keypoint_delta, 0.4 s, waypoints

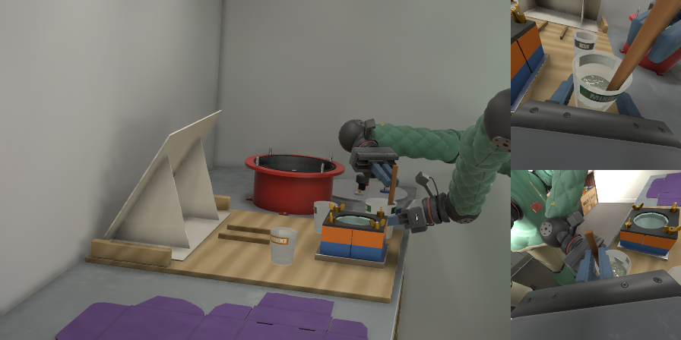R 357 431 2013, 35 36 -86, -93 -1 -38, 11. L 330 525 1994, -89 32 31, 33 0 94, 68. Base. Camera 576, 1 21 98, 100 -7 0

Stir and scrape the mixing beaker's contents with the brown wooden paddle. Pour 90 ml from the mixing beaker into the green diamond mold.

R477501520492500497512501505 L498500499499501496502501505 B500500500
